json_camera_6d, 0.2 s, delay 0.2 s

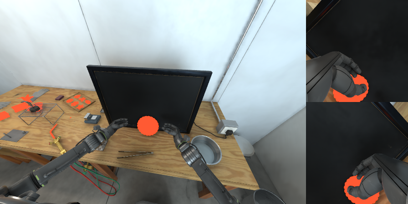R 72 148 611, -86 -35 36, 47 -30 83, 24, tips 13 21 104, 18 58 105, 3 58 106, -11 58 102, -23 60 92. L -168 123 630, 95 -22 21, 28 35 -89, 25, tips 13 -21 104, 18 -58 105, 3 -57 105, -11 -58 102, -24 -59 92. Base. Head 9 41. Camera 1502, 0 -75 -66
{"right": {"position": [0.072, 0.148, 0.611], "rotation": [0.183, -0.888, -0.421, 0.471, -0.297, 0.831], "gripper": 0.024, "thumb": [0.013, 0.021, 0.104], "index": [0.018, 0.058, 0.105], "middle": [0.003, 0.058, 0.106], "ring": [-0.011, 0.058, 0.102], "little": [-0.023, 0.060, 0.092]}, "left": {"position": [-0.168, 0.123, 0.630], "rotation": [-0.127, -0.911, -0.393, 0.282, 0.347, -0.895], "gripper": 0.025, "thumb": [0.013, -0.021, 0.104], "index": [0.018, -0.058, 0.105], "middle": [0.003, -0.057, 0.105], "ring": [-0.011, -0.058, 0.102], "little": [-0.024, -0.059, 0.092]}, "base": [0.000, 0.000, 0.000], "head": [0.149, 0.721]}

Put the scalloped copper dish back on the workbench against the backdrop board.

{"right": {"position": [0.075, 0.132, 0.553], "rotation": [0.186, -0.886, -0.424, 0.467, -0.300, 0.832], "gripper": 0.024, "thumb": [0.013, 0.020, 0.104], "index": [0.018, 0.058, 0.105], "middle": [0.003, 0.058, 0.106], "ring": [-0.011, 0.058, 0.102], "little": [-0.023, 0.060, 0.092]}, "left": {"position": [-0.179, 0.105, 0.571], "rotation": [-0.131, -0.909, -0.395, 0.275, 0.350, -0.895], "gripper": 0.025, "thumb": [0.013, -0.020, 0.104], "index": [0.018, -0.058, 0.105], "middle": [0.003, -0.058, 0.105], "ring": [-0.011, -0.058, 0.102], "little": [-0.024, -0.059, 0.092]}, "base": [0.000, 0.000, 0.000], "head": [0.146, 0.721]}
